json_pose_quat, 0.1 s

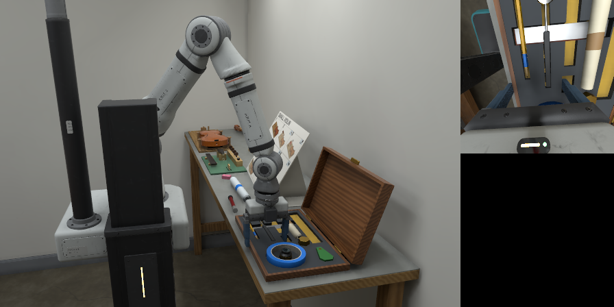R -141 -346 24, 1 1 -100, 3 -100 -1, 99. Base. Camera -1103 -70 582, 94 -17 -29, -18 -98 -1
{"arm": {"position": [-0.141, -0.346, 0.024], "rotation": [0.005, -1.000, -0.015, -0.004], "gripper": 0.099}, "base": [0.000, 0.000, 0.000]}

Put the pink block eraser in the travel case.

{"arm": {"position": [-0.138, -0.355, 0.023], "rotation": [0.002, -1.000, -0.022, -0.003], "gripper": 0.089}, "base": [0.000, 0.000, 0.001]}
